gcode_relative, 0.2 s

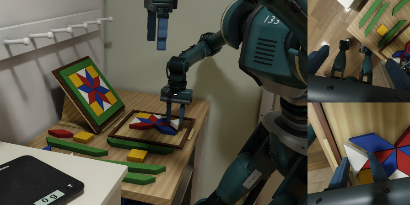R 258 -287 57, 0 1 -100, 88 -47 0, 37. L 415 38 415, 0 0 -100, 0 -100 0, 110. Base. Camera 597 877 567, -20 -92 -35, -98 20 4

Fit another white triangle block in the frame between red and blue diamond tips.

T1 G91 G1 X-0.2 Y0.8 Z-0.4 A0.0 B0.0 C0.3 S33.1
